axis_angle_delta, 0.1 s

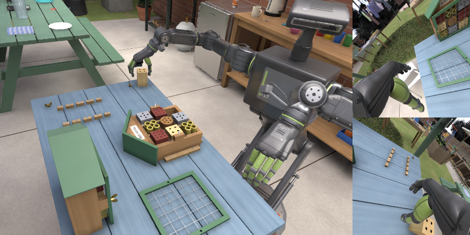R 286 -643 139, 2 2 -100, 85 -52 1, 70, tips 15 4 125, 24 89 125, 6 89 125, -10 40 66, -21 39 59. L 500 161 267, 0 0 -100, -100 0 0, 96, tips 15 12 123, 21 -106 124, 4 -106 125, -13 -107 122, -28 -104 102. Base. Camera 1025 323 771, -59 -55 -60, -72 69 8

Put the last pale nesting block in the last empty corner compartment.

right position: -4.2 -4.7 -0.1; rotation: -0.73 0.59 -0.36 1.0; thumb: 0.0 0.0 0.0; index: 0.0 0.0 0.0; middle: 0.0 0.0 0.0; little: 0.0 0.0 0.0
left position: 0.0 0.0 0.0; rotation: -0.10 0.99 0.12 0.1
base: 0.0 0.0 0.0
